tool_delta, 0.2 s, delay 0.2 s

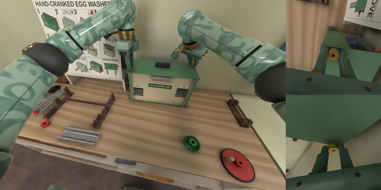R 264 228 471, 48 81 33, -57 0 82, 24. L -63 231 439, 1 100 0, 26 0 97, 25. Base. Head 11 45. Camera 455, 0 71 71, 100 0 0

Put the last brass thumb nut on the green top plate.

R500502501515500522515 L500501501500500526515 B500500500
